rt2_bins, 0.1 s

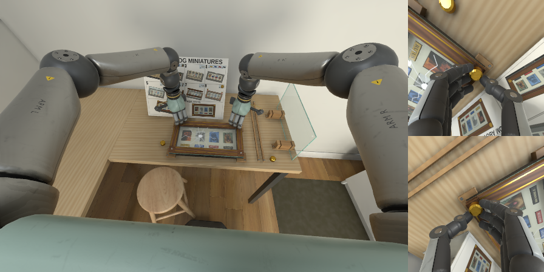R 643 -125 55, -4 3 -100, -90 43 5, 11, tips 0 -15 143, 23 15 146, 0 14 146, -23 11 145. L 642 171 56, -2 -2 -100, 82 57 -3, 15, tips 0 16 144, 23 -14 146, 0 -17 147, -23 -11 145. Base. Head 4 54. Camera 130 6 645, 58 4 -82, 7 -100 0

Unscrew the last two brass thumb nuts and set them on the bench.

0 126 128 128 128 127 171 255 128 128 128 128 128 128 128 128 128 128 128 128 129 129 128 128 128 170 255 128 128 128 128 128 128 128 128 128 128 128 128 128 128 128 128 128
